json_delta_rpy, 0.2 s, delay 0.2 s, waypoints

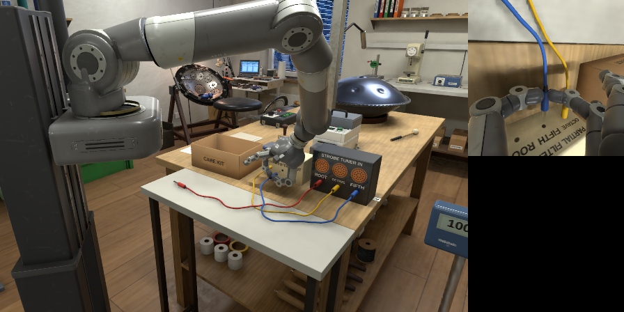R 525 253 38, -32 41 -86, -52 68 52, 5, tips 0 -16 157, 30 95 176, 0 12 159, -30 96 176. Base. Camera 172 -726 522, 20 91 -36, 98 -22 0

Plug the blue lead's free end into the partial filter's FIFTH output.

{"arm": {"position": {"x": 6.7, "y": 3.7, "z": -0.1}, "rotation": {"roll": 0.0, "pitch": -0.1, "yaw": -0.1}, "grip": 0.00, "thumb": {"thumb_x": 0.0, "thumb_y": 16.2, "thumb_z": -10.3}, "index": {"index_x": 0.0, "index_y": 0.8, "index_z": -0.1}, "middle": {"middle_x": 0.0, "middle_y": -25.9, "middle_z": -18.1}, "ring": {"ring_x": 0.0, "ring_y": -0.3, "ring_z": 0.2}}, "base": {"forward": -0.1, "left": 0.0, "turn_left": 0.0}}
